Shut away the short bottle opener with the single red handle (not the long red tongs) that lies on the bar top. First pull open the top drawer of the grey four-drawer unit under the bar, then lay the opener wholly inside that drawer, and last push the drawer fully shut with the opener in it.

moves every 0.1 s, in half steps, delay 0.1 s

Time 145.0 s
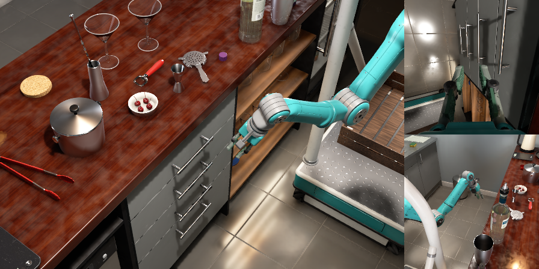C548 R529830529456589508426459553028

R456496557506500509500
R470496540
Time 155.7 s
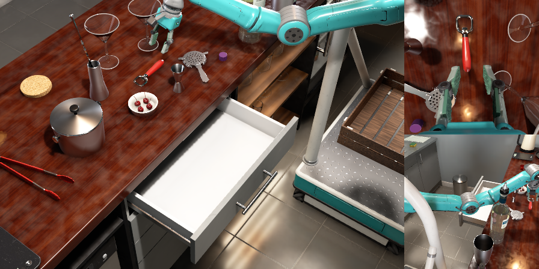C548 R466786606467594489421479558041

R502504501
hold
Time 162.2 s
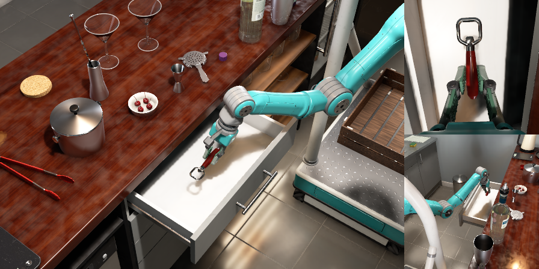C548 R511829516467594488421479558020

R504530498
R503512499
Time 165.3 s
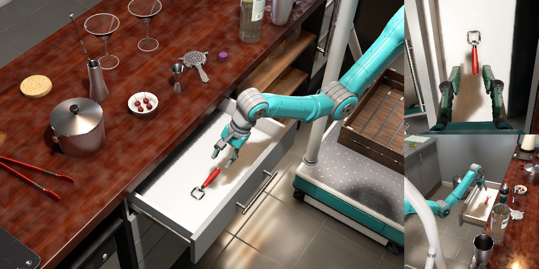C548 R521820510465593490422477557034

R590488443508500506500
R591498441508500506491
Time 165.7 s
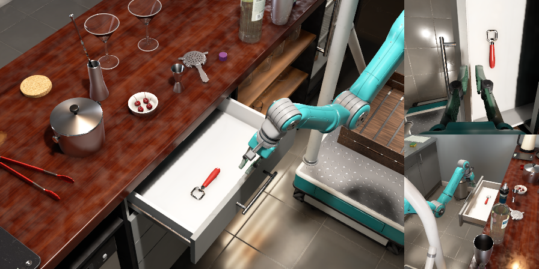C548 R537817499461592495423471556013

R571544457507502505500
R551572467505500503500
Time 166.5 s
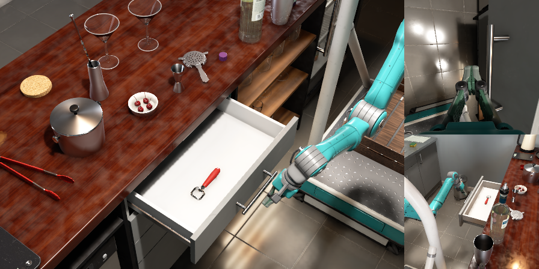C548 R556847488457590503425462554000

R452504538
R444498542
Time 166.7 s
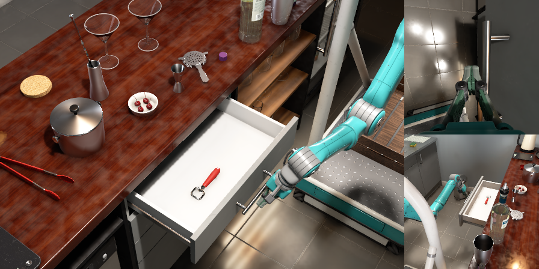C548 R551852491457590502425463554000

R430498552
R420496559
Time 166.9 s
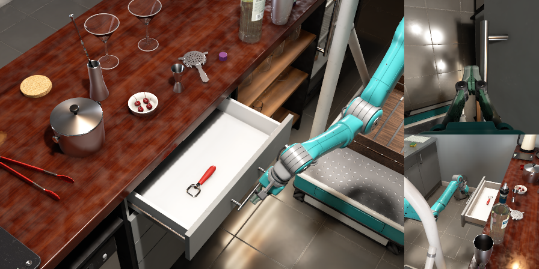C548 R545852495457590502425463554000

R417496564
R417494564
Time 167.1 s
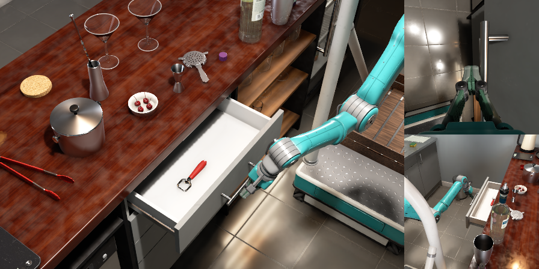C548 R536852501457590502425463554000

R417494564
R417494564
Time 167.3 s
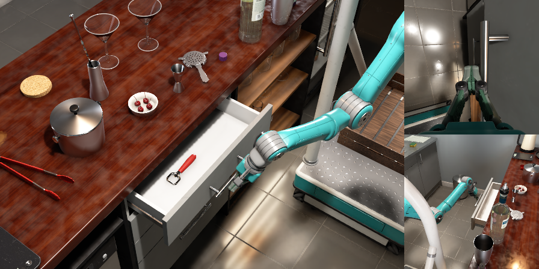C548 R527852508457590502425463554000

R418494563
R423494559
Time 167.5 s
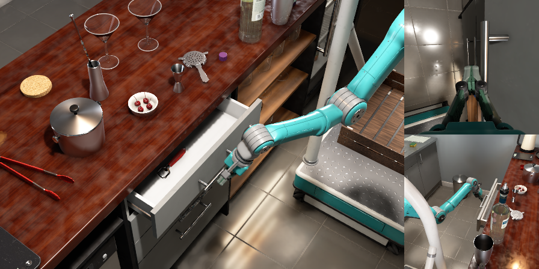C548 R518852514457590502425463554000

R437494549
R452494538
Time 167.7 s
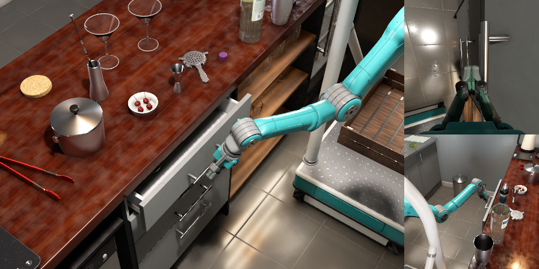C548 R512852519457590502425463554000

R466494528
R471494524
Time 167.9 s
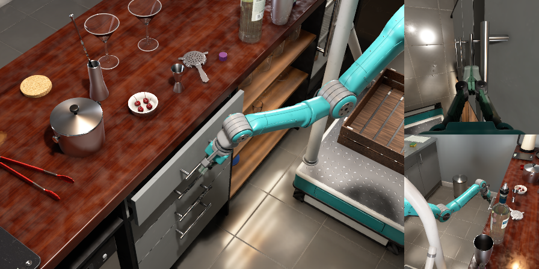C548 R504852525457590502425463554000

R474494521
R478494519
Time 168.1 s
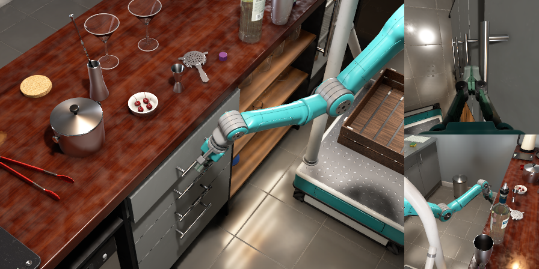C548 R501852527457590502425463554000

R489496509
hold
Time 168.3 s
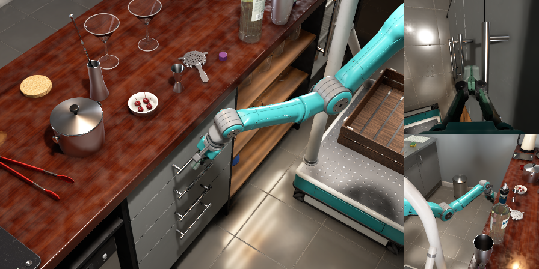C548 R498852529457590502425463554000

hold
R513492492
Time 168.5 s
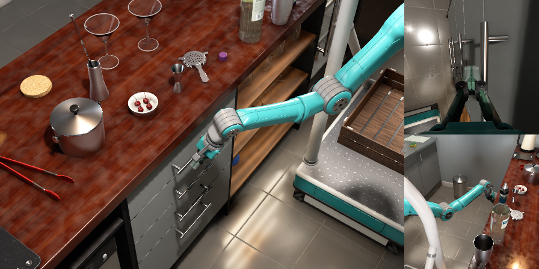C548 R498852529457590502425463554000

R531486480499500502518
R555478462
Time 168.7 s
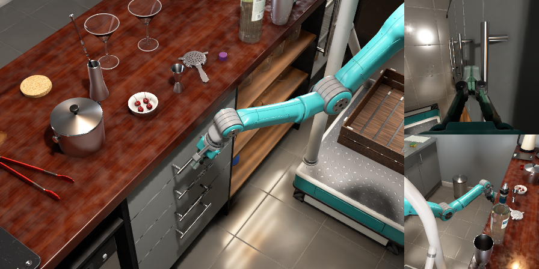C548 R499851528456590502425463555000

R570468451500500500540
R576460446501500498540
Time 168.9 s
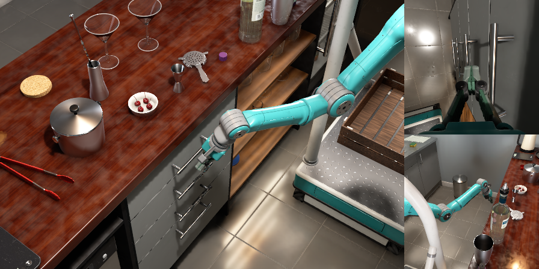C548 R504849524456590501425463555000

R579456445501500498540
R575458447500500500540
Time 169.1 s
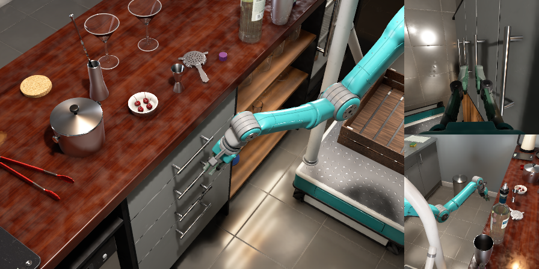C548 R513845519456590502425463554021

R566464453500500500540
R544472467500500500536
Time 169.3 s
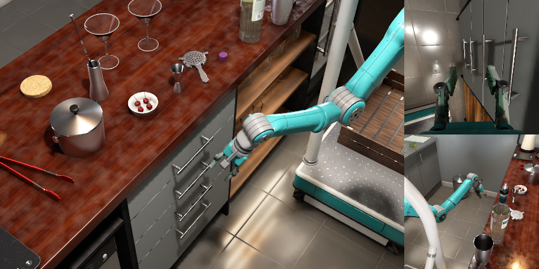C548 R519842514456590502425462554051

R528482480
R515492493
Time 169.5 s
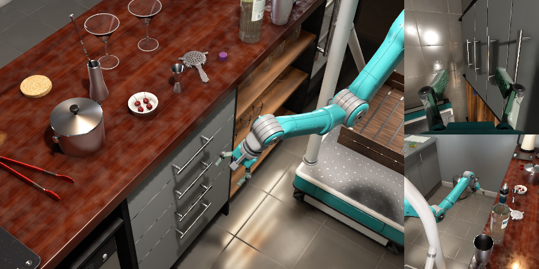C548 R526838509456590502425462554090

R506496499
hold
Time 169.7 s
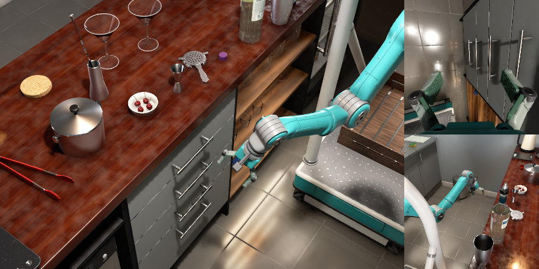C548 R528837508456590502425462554096

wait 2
R502498501
R500498500
hold
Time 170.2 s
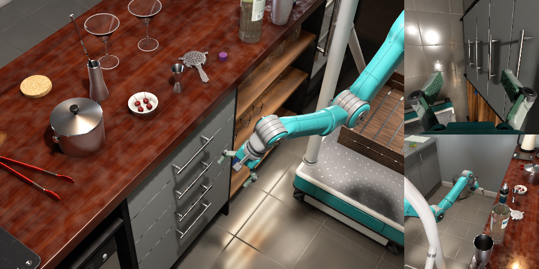C548 R528837507456590502425462554096

hold
R501498503
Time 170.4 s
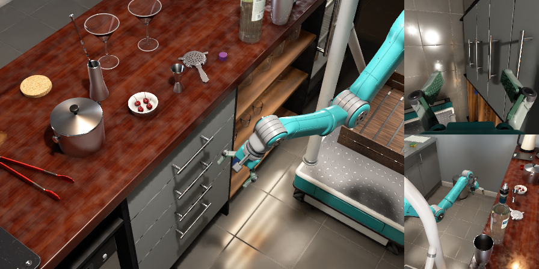C548 R528837507456590502425462554096

hold
hold
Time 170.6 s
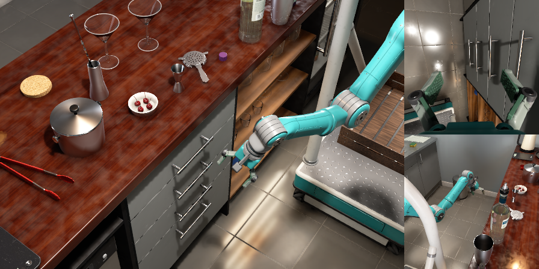C548 R528837507456590502425462554096

hold
hold
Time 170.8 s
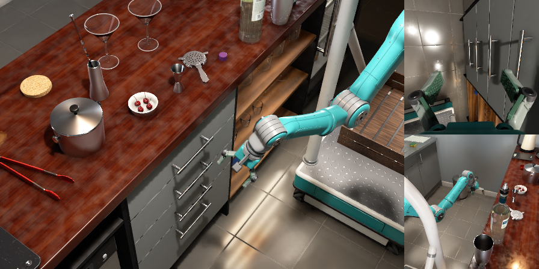C548 R528837508456590502425462554096

hold
hold
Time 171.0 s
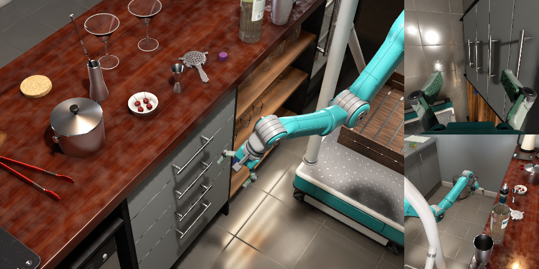C548 R528837508456590502425462554096

hold
hold
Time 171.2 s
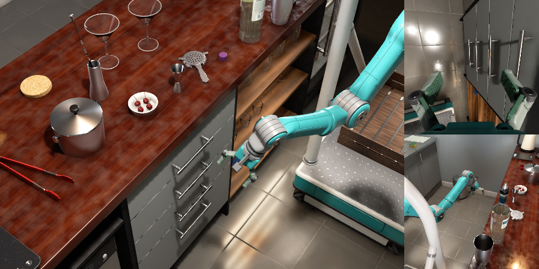C548 R528837508456590502425462554096

hold
hold
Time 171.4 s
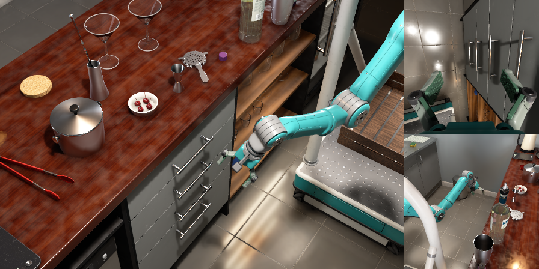C548 R528837508456590502425462554096

done
